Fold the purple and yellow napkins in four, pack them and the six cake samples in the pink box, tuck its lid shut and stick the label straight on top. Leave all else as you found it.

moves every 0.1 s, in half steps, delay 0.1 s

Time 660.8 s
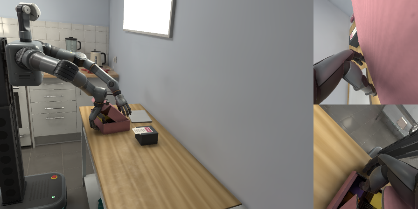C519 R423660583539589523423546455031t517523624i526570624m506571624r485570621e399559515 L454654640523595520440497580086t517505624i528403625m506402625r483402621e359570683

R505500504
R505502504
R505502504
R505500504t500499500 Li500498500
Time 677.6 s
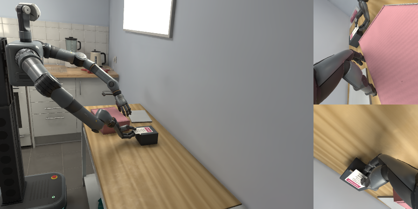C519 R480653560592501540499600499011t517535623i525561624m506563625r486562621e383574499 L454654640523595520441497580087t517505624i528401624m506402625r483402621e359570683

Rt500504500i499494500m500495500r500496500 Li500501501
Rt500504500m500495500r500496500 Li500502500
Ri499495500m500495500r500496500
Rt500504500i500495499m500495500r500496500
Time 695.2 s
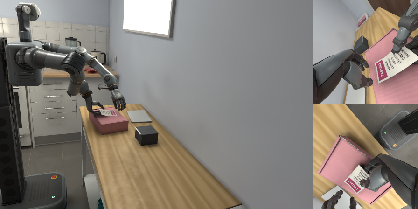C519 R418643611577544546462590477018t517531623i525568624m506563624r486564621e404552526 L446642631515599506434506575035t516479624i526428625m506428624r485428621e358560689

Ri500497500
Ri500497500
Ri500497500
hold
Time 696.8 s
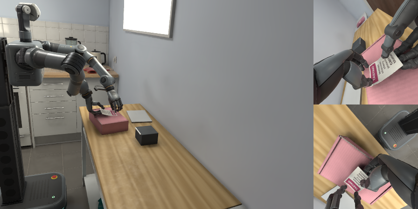C519 R418643611577544546462590477016t517531623i525563625m506563624r486564621e404552526 L441644627516599506434506575035t516479624i526428625m506428624r485428621e358556689

Ri500501499 L496514498
L499510498
Ri500501500 L500506500
L500504500
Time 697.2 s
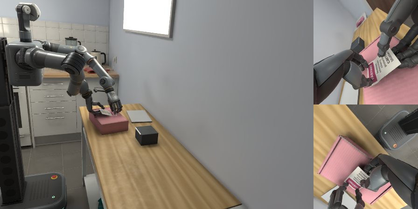C519 R418643611577544546462590477016t517531623i525563624m506563624r486564621e404552526 L440647627515599506434506575035t516479624i526428625m506428624r485428621e358558689

L500504500
L499504498
L498506501
L498506501
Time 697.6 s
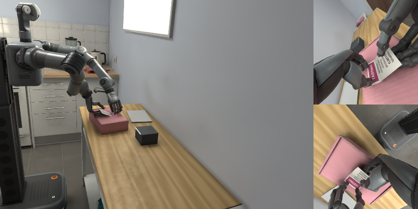C519 R418643611577544546462590477016t517531623i525564624m506563624r486564621e404552526 L440648627515599506434506575034t516479624i526428625m506428624r485428621e358559689

Lt501500500
hold
hold
R501500502i500499501 L501498502
R499500503 L504490502
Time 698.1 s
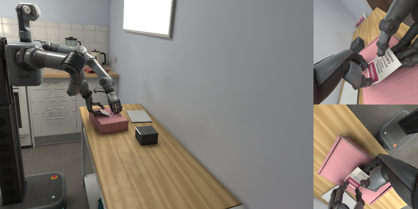C519 R418643611577544546462590477016t517531623i525564624m506563624r486564621e404552526 L440648627515599506434505575034t516478624i526428625m506428624r485428621e358559689

R499496503 L511484505498500501500
R499494503 L514484510
R501494502i500499499 L515486512497500502500
R502492503 L515488512498500504500
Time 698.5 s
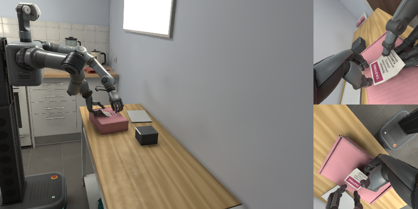C519 R418643611577544546462590477016t517531623i525563625m506563624r486564621e404551526 L442645628514599505434505575034t517478624i526428625m506428624r485428621e358559689

R503488505498500501500 L515492512498500504500
R505486504 L514496507
R505486504499500503500 L514496507498500501500
R505484504499500503500 L513496508
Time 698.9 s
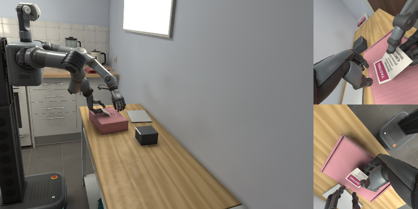C519 R419641612577545545461589477016t517531623i525563625m506563624r486564621e404550527 L446643630512599504434505575034t517478624i526428625m506428624r485428621e358562689

R502484503 L506498506
R502486503498500501500e501482504 L501498502
R504486502
R504488502498500501500
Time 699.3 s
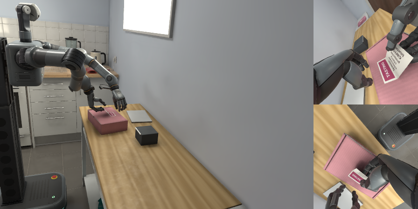C519 R420637613576547545460588476016t517531623i525563625m506563624r486564621e404546527 L447643631512599504434505575034t517478624i526428625m506428624r485428621e358563689

R504488502
R504488502499500503500
R501492502
hold
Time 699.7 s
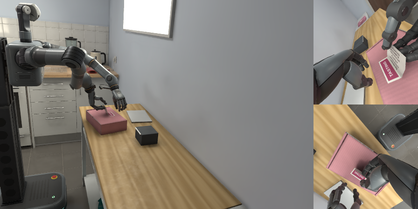C519 R421635613575548545459588475016t517531623i525563625m506563625r486564621e404544527 L447643631512599504434505575034t517478624i526428625m506428624r485428621e358563689

hold
Ri500501500
L497500499499500503500
L487502494498502504500
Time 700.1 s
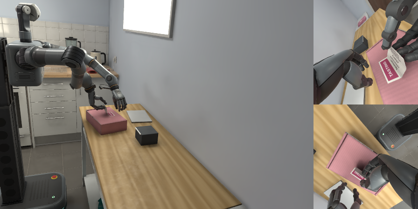C519 R421635613575548545459588475016t517531623i525563625m506563625r486564621e404544527 L447643631511599504434505575034t517478624i526428625m506428624r485428621e358563689

L476502489498504504500
R498502501 L472502490498506504500
R498502501498498501500 L471502488498506504500
R496506498 L472506487498506504500
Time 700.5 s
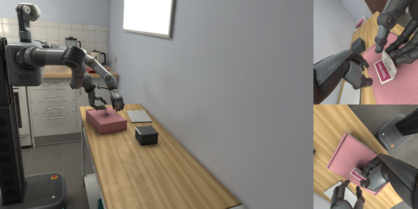C519 R421635613575548545459588475016t517531623i525563625m506563624r486564621e404544527 L442643629509600502436504577034t517478624i526428625m506428624r485428621e357562690

R493508497498500504500 L476508485498506504500
R492510496498500504500 L477508484497506507500
R492508496498500504500 L478508486497506507500
R492510496498500504500 L485508488
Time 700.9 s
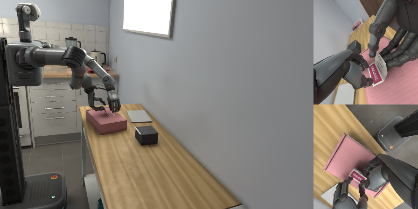C519 R419637613574551545457586473016t517531623i525563625m506563624r486564621e404544528 L436645626505600500439503579034t517478624i526428625m506428624r485428621e356563691

R491512497498500504500 L491510494
R492512496498500504500 L495510496
R492512496496500505500 L496510498
R495512496496500508500 L497508499
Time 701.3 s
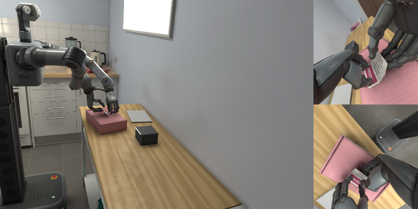C519 R417640612572554544454584472016t517531623i525563625m506563624r486564621e404545528 L434647625504600499440503580034t517478624i526428625m506428624r485428621e356564691

R496512498496500508500
R497512499496500508500 L500504500
R497512499496500508500
R497506499496500505500 L500504500
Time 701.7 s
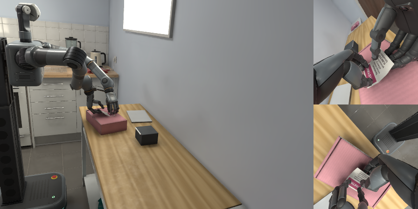C519 R416643611569560542449580469016t517531623i525563625m506563624r486564621e405545530 L434648624504600499440503580034t517479624i526428625m506428624r485428621e356565691

hold
R500500500
Lt499500500
R500500500499500503500
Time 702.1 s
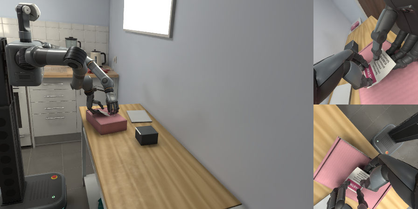C519 R416643611568561541448579468016t517531623i525563625m506563624r486564621e405545531 L434648624504600499440503580034t517479624i526428625m506428624r485428621e356565691

R503502501495500511500
R503506501488500518500
R503506501486500522500 L501506502
R501506502486500522500
